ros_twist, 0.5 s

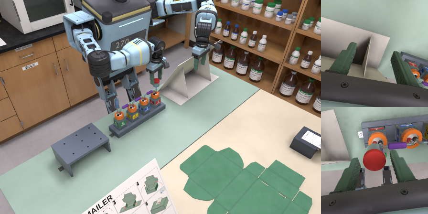R 381 -53 206, 0 1 -100, 12 -99 -1, 53. L 502 159 262, 1 0 -100, 12 -99 0, 62. Base. Camera 1244 -887 1044, -53 54 -65, 70 71 2

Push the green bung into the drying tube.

right_twist: {linear: {x: -0.025, y: -0.006, z: 0.058}, angular: {x: -0.01, y: 0.00, z: 0.00}}
right_gripper: {position: 0.053}
left_twist: {linear: {x: 0.000, y: 0.000, z: 0.000}, angular: {x: 0.00, y: 0.00, z: 0.00}}
left_gripper: {position: 0.062}
cmd_vel: {linear: {x: 0.000, y: 0.000}, angular: {z: 0.000}}
